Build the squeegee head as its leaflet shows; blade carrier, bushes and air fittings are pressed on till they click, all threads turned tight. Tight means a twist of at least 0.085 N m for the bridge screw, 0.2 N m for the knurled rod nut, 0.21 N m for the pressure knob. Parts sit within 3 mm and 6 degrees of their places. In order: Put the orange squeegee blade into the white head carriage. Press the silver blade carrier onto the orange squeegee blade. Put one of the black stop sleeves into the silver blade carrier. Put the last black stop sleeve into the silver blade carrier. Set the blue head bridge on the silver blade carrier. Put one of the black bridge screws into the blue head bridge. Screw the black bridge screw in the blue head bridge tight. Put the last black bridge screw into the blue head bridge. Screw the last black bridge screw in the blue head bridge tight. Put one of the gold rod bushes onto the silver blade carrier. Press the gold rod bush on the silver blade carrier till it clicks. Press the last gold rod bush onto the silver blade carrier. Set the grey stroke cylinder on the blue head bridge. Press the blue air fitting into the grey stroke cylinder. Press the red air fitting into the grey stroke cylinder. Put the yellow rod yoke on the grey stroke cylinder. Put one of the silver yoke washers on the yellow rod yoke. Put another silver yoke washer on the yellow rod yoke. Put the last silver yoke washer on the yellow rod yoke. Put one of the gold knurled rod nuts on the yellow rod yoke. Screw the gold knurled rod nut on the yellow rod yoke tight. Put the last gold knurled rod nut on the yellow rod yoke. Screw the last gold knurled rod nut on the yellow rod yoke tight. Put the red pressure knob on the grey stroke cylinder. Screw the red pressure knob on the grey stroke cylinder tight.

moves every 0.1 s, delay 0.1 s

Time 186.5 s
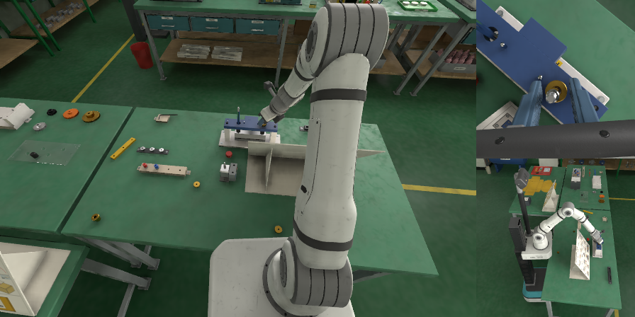C553 R526658419471589535577501563031e542537335 E498553

hold
hold
R499500500500500500469
hold
R500500500
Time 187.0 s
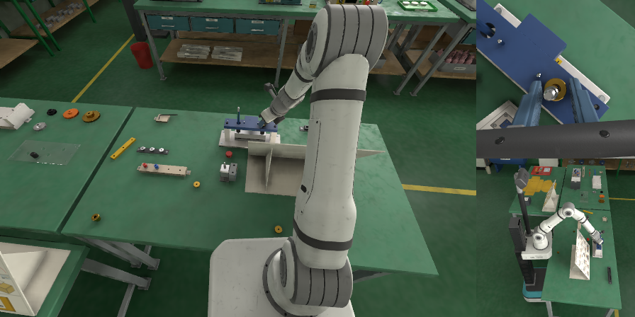C553 R527659419471589535577501563031e542538336 E498553

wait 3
R500499500
R500498500
hold
hold
R500498500501500500520
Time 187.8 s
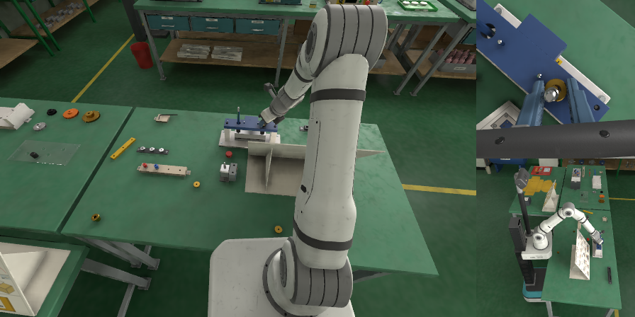C553 R527659419471589535577501563025e542538336 E498553

hold
hold
R500498500500500500500
hold
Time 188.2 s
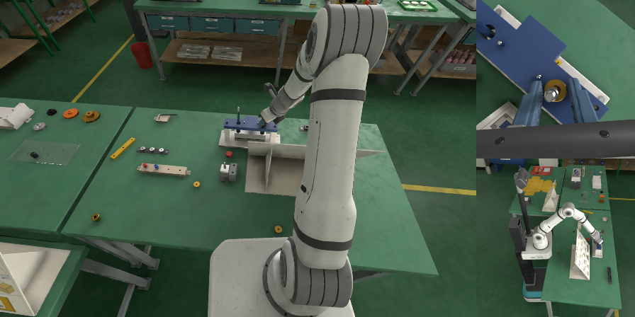C553 R527659419471589536577500563035e542538336 E498553

hold
R500500499
R501499498
R502494497
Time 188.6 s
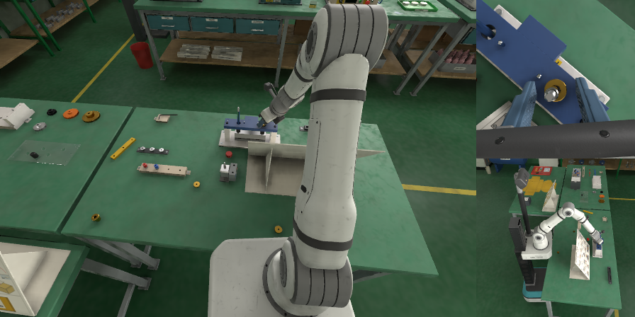C553 R527659419471589535577500563045e542538336 E498553

R504488495
R507479492
R510470488
R511464485
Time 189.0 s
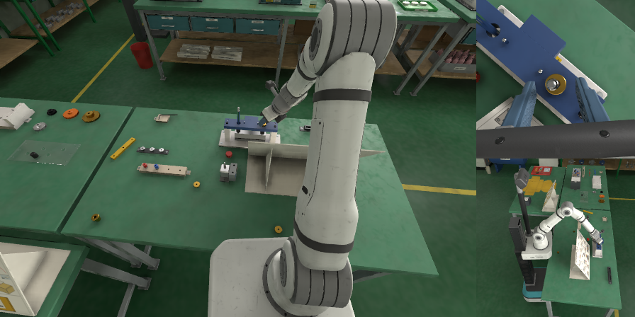C553 R528655417471589535577500563045e543535332 E498553

R510463484
R502467482500499500500
R491474481500497500500
R474483477499494500500
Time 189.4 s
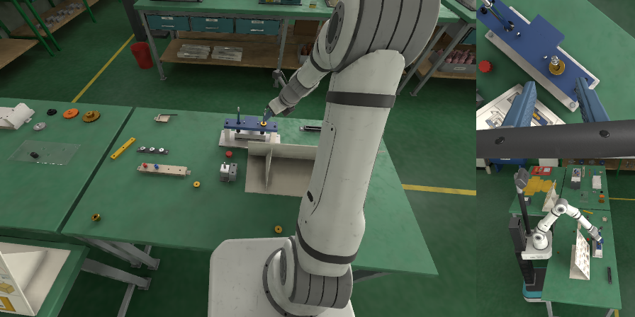C553 R532640411471589536577500563045e543526321 E498553

R458491475499492500500
R447497472500490500500
R442499470500489500500
R441499469500489501500
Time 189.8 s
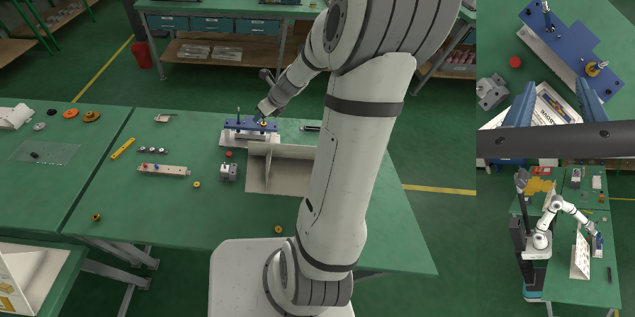C553 R517636401467589532570500571045e538522312 E498553

R441499470500489501500
R440500470500489500500
R440500469500488500500
R440500469500488501500
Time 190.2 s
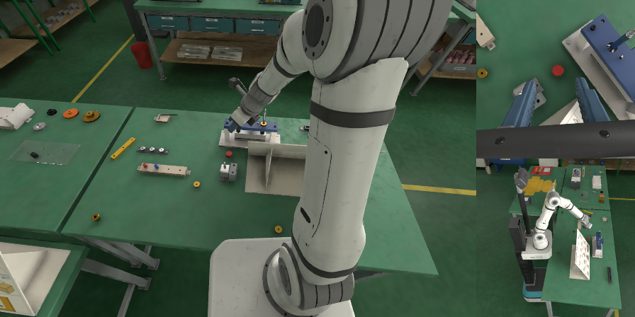C553 R494636388463589527559500581045e531519306 E498553

R441501470499489501500
R441504470499489501500
R441508470500489500500
R441513470500489500500
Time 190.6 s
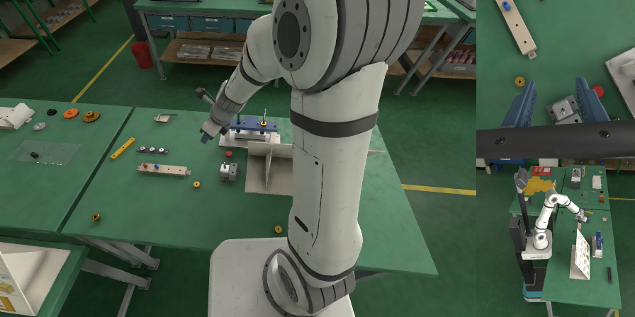C553 R470636375459589521546500589045e523519303 E498553

R441516471500489501500
R441518471500488501500
R442518470500488501500
R441518470500489501500
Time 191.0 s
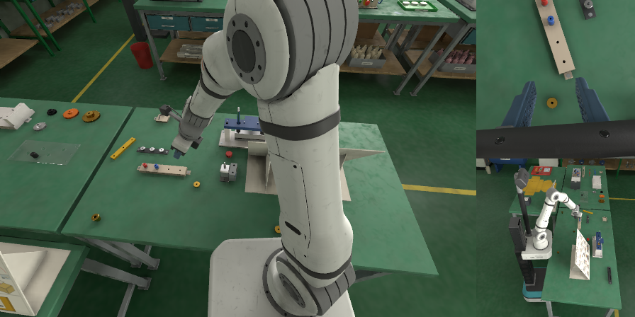C553 R447643362457589514531500595045e512522304 E498553

R441518471499489501500
R441518471499489500500
R442518471500488500500
R441518470500489501500
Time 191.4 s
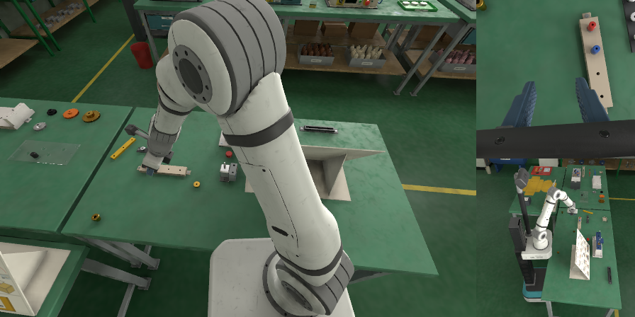C553 R424650350455589507516501599045e497528305 E498553

R441518471500489501500
R441519471500489501500
R442519471500488501500
R442518471500488501500
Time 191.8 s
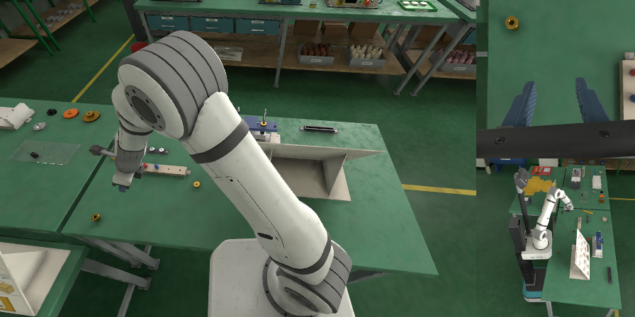C553 R401657337454589500501500600045e482537304 E498553

R442518471500489500500
R447517473500490500500
R454515477500492501500
R467510484500494501500
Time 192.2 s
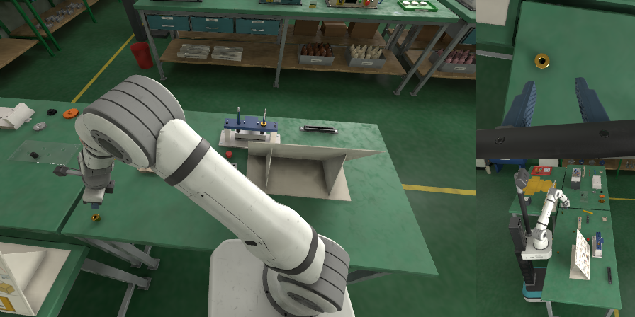C553 R378665325455589493485500599045e468549301 E498553

R480506491500496501500
R490502497
hold
hold
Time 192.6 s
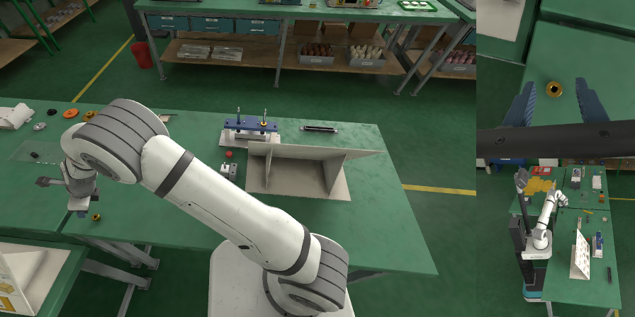C553 R369668320455589490479500598045e462556300 E498553

R500500500
hold
R500501500
R502504499
R503510498
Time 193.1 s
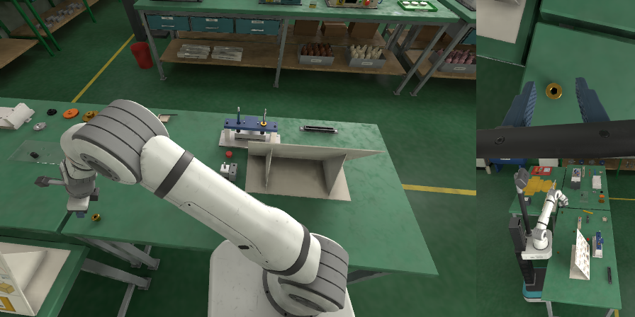C553 R368668320455589490479500598045e462556300 E498553

R504520497
R504528497
R503532498
R501528499
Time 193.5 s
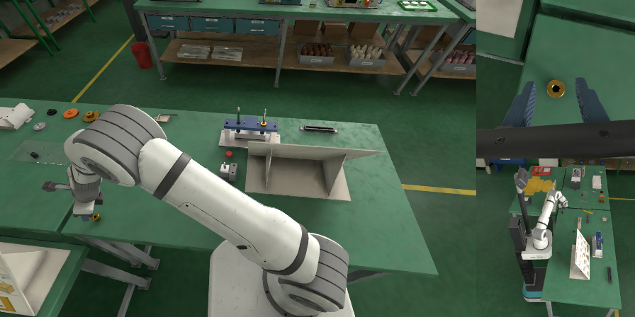C553 R370675319455589490479500598045e460559301 E498553

R500520499
R500512499
R500505500
hold
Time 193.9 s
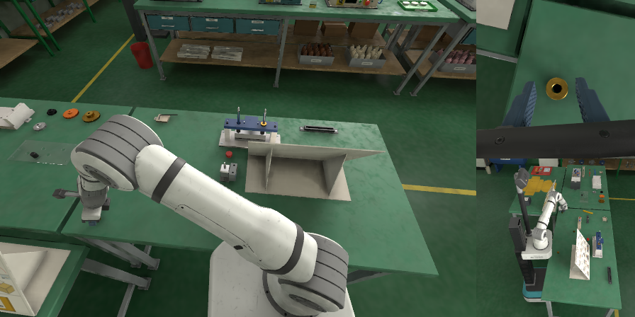C553 R370684319455589490479500598045e457564302 E498553

hold
hold
R500500500500500500460
R500500500500500500460
R500500500500500500460
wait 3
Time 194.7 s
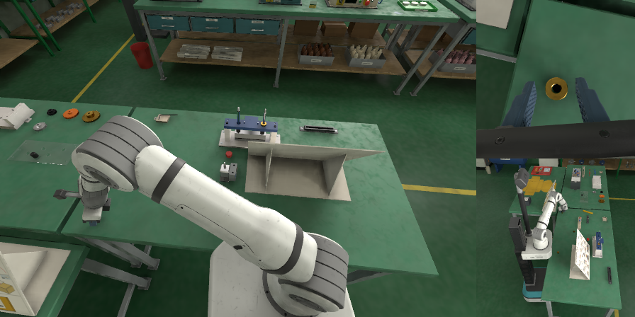C553 R370684319455589490479500598045e457565302 E498553

R500499500500500500460
hold
hold
hold
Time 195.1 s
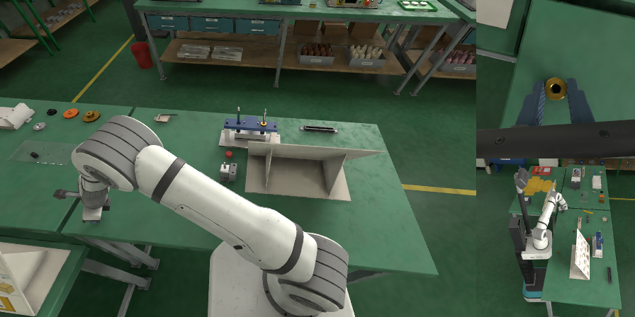C553 R370684319455589490479500598025e457565302 E498553

hold
R500499500
R501496500
R501490500
R503484502500499500500
R510479507500498500500
R519476514499497499500
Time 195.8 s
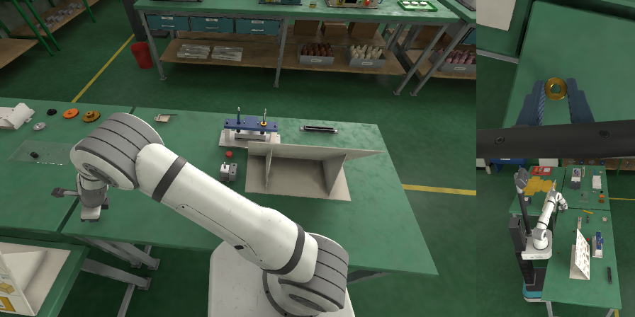C553 R370681319455589490479500598025e458562301 E498553

R530475522499495500500
R539477529500493500500
R545479534500492500500
R547479536500492499500
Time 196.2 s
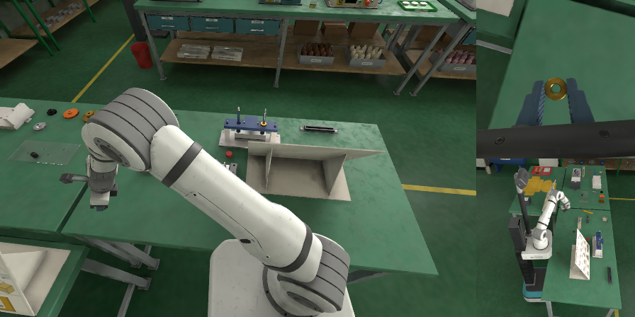C553 R381672327455589487472500596025e466554306 E498553

R549479536500492499500
R549479536500492499500
R549480536500492500500
R549480537500492500500
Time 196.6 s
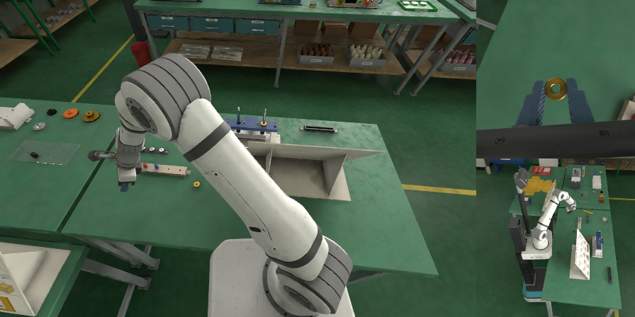C553 R400663342457589482462500592025e479546314 E498553

R549480537500492499500
R549479537500491499500
R549480536500491499500
R548479537500492500500
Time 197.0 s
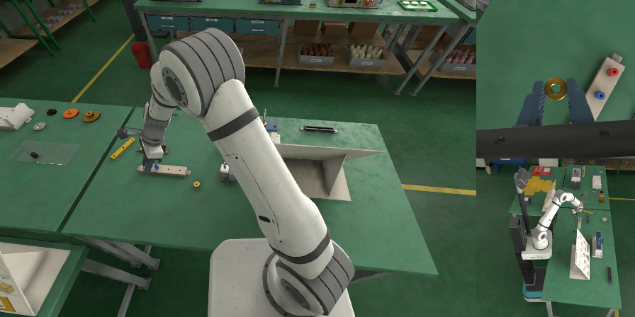C553 R419655357460589478451500587025e491541320 E498553

R548479537500492500500
R549479537500492500500
R549480537500491499500
R549480537500492499500
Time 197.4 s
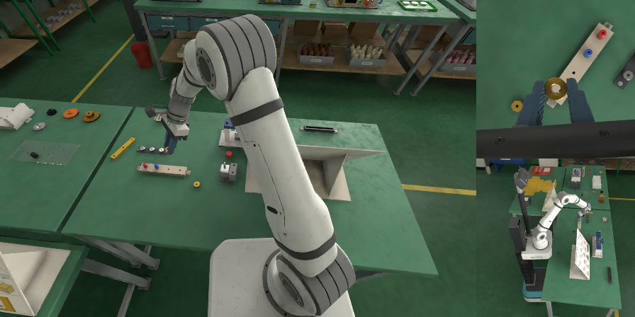C553 R439647372462589473442500581025e502539326 E498553

R548480537500492499500
R549479536500492500500
R549479536500491500500
R549480537500492500500
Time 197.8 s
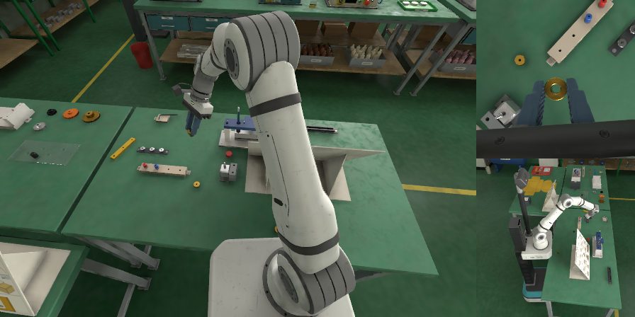C553 R458638387466589469433500574025e511539332 E498553

R548480537500492499500
R548480537500492499500
R547482535500492499500
R544485532500493500500
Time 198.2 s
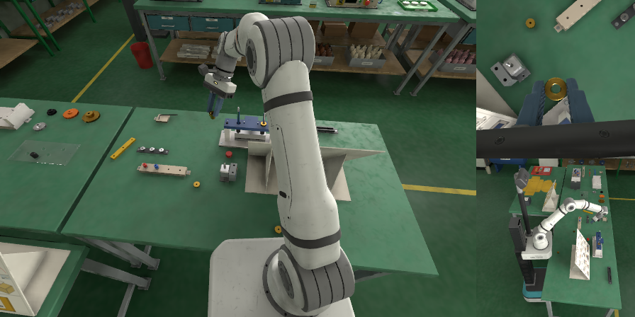C553 R477630403470589465425500566025e519544340 E498553

R535494526500494500500
R525503519500495500500
R513511510
R506514505
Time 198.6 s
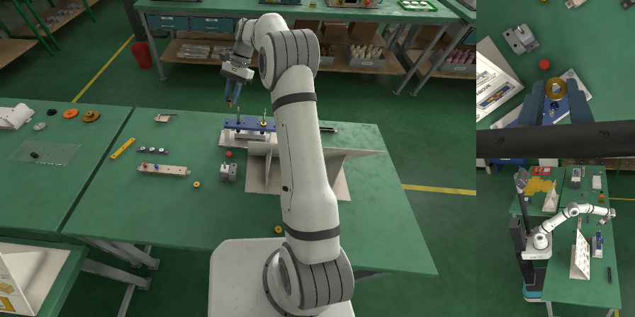C553 R492627414473589463419500559025e525551347 E498553

R501511501
R500506500
hold
hold
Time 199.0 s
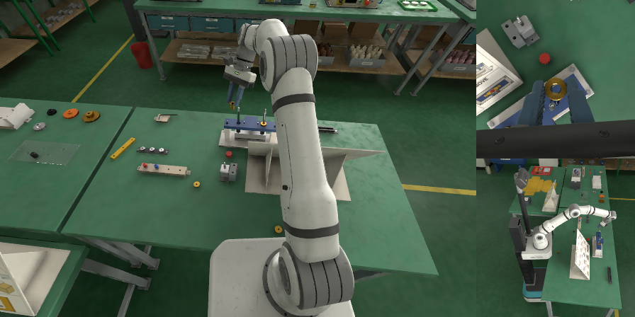C553 R494631415473589463419500558025e525554349 E498553

hold
hold
R504499502
R508500506501500500500
R513500510
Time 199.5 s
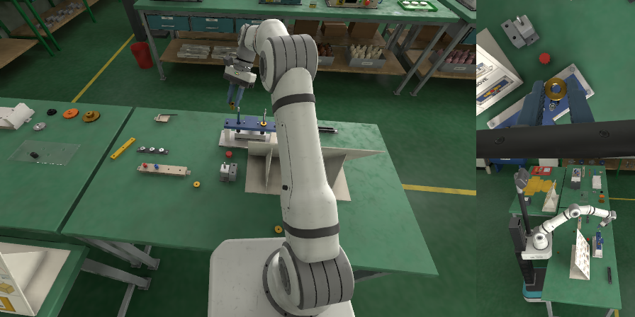C553 R494632415473589463419500558025e526554349 E498553

R515501511
R511502508
R505502503
R501503500
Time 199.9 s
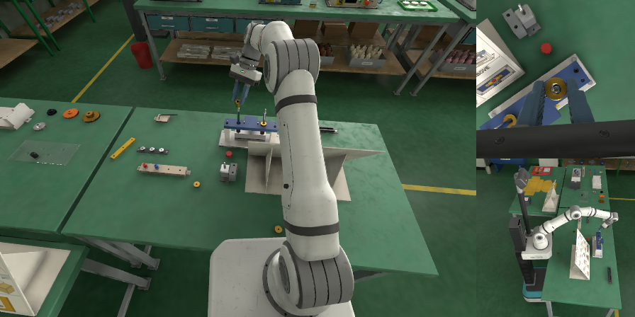C553 R499632419473589463419500559025e528557351 E498553

R500504500
R500508500
R500512500
R500514499
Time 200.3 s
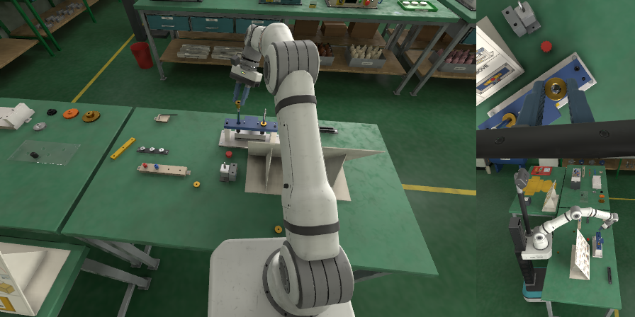C553 R499634420473589464419500559025e528557352 E498553

R500514500
R500511500
R500508500
hold
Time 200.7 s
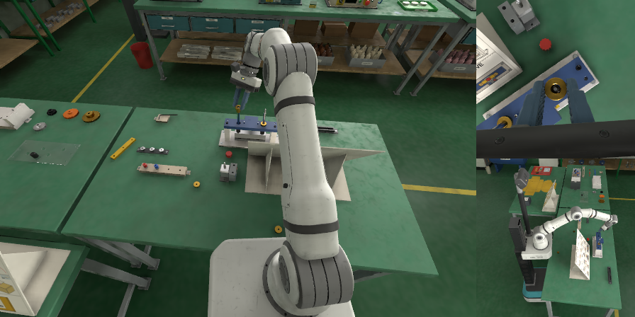C553 R499640419473589463419500559025e528559353 E498553

hold
hold
R500503500
R500508500
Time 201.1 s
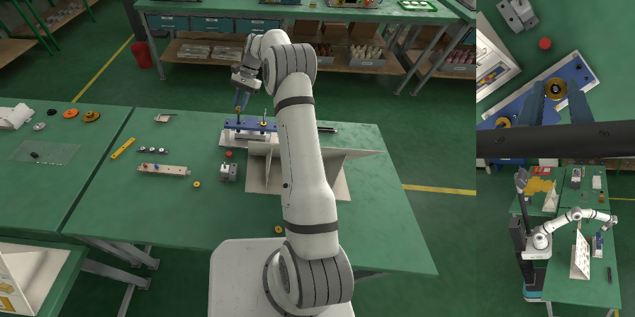C553 R499641420473589464419500559025e528559353 E498553

R500516500
R500521500
R500524500
R500523500
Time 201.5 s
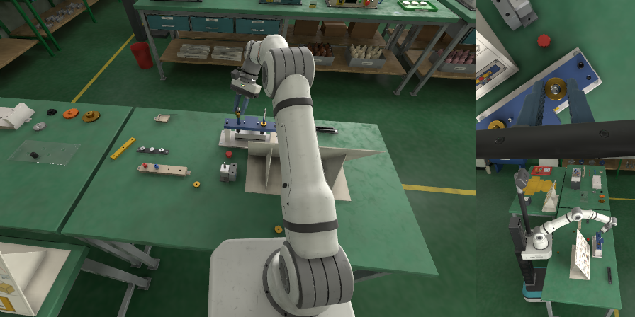C553 R499647420473589463419500559025e528562355 E498553

R500520500
R500517500
R500515500
R500514500
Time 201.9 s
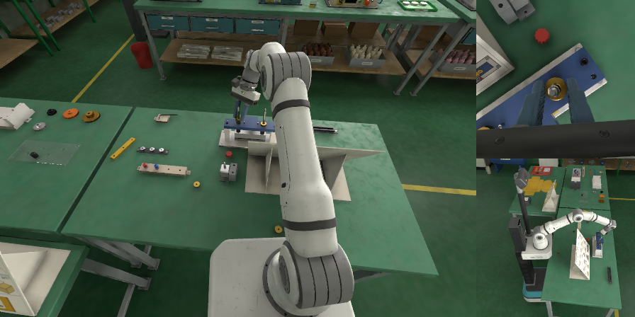C553 R499656420473589463419500559025e527565357 E498553

R500511500
R500506500
hold
hold
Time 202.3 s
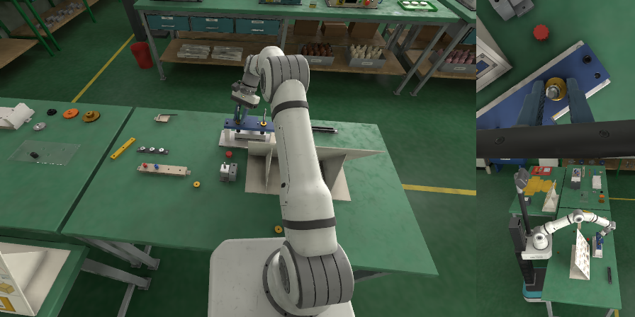C553 R499659420473589463419500559025e527567358 E498553

R500501500500500500510
R500501500500500500507
hold
hold
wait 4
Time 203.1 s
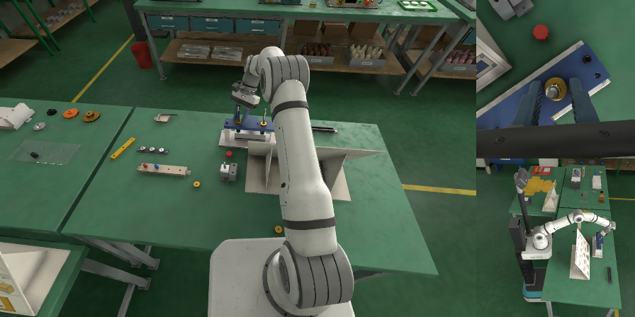C553 R499659420473589463419500559032e527568358 E498553

R499498500
R499495499
R498492498
R498491497
R498493498
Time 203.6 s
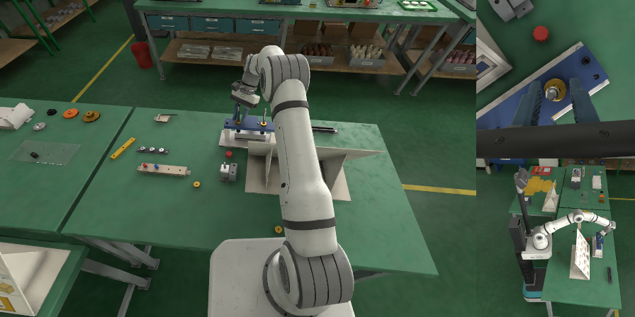C553 R499658419473589463419500559032e527567357 E498553

hold
hold
hold
R500500499500500500482
hold
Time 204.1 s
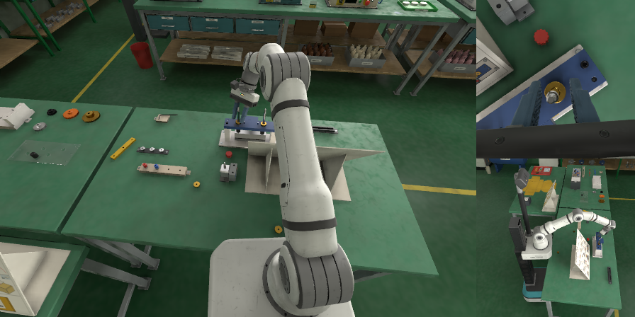C553 R498656419473589463419500559032e527565357 E498553

hold
hold
hold
hold
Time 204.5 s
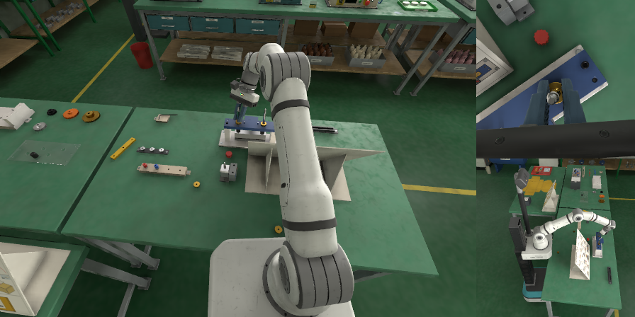C553 R498656419473589463419500559014e527565356 E498553

R500501500
R500503500
R500506500
R500509500
R500511500
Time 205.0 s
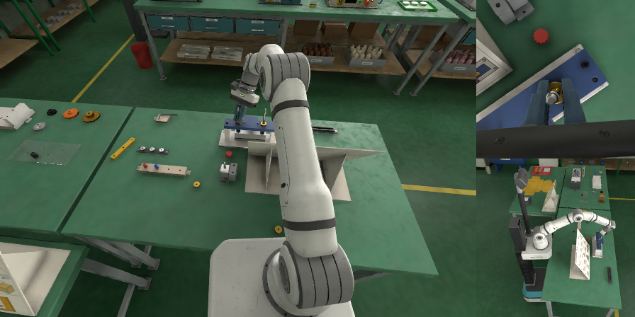C553 R498657419473589464419500559014e527566357 E498553

R500513500
R500514500
R500514500
R500511500
R500507500
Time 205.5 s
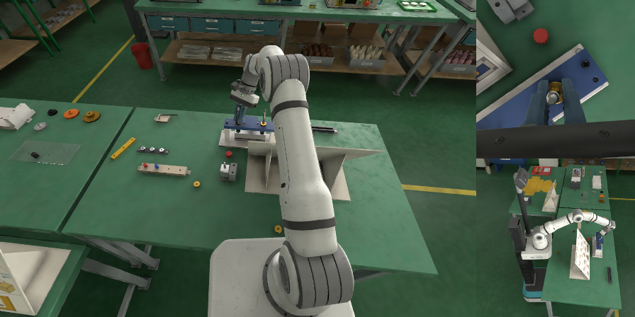C553 R498658420473589464419499559014e527567358 E498553

R500503500
R500498500
R500496500
hold
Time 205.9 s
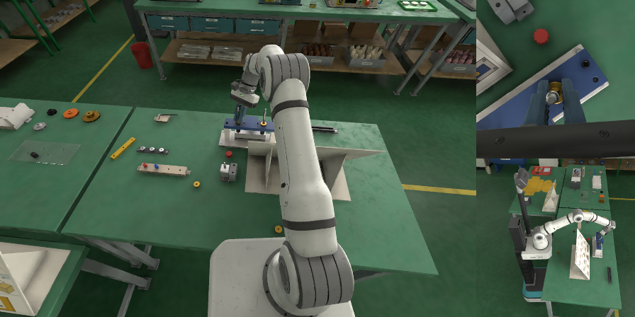C553 R498657419473589463419500559014e527566357 E498553

R500498499
hold
hold
R500500500500500500518
hold
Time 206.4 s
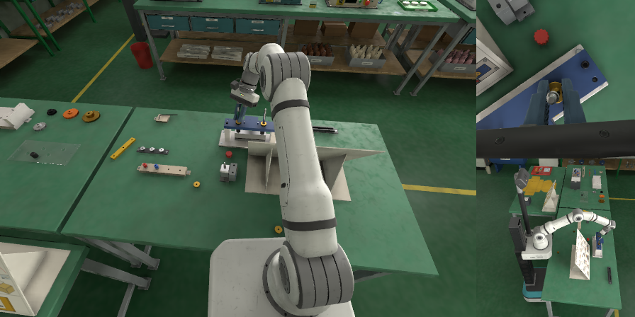C553 R498656419473589463419500559014e527565357 E498553

hold
hold
hold
hold
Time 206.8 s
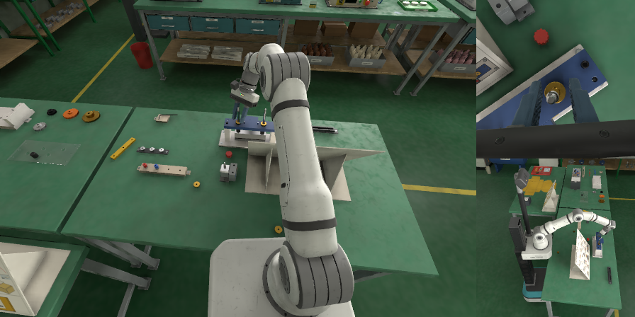C553 R498657419473589463419500559032e527566357 E498553

R501501500
R501504501
R502506502
R502507502
R502505502
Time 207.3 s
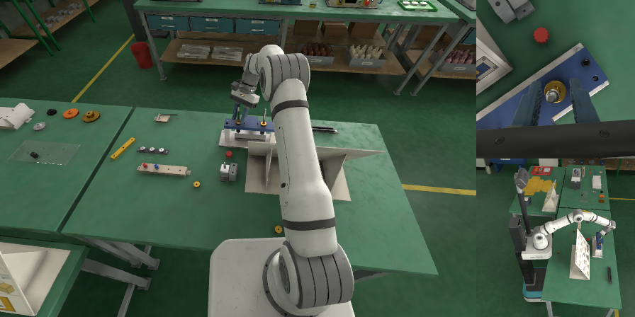C553 R499658419473589463419500559032e527567357 E498553

hold
hold
hold
R500500500500500500469
hold
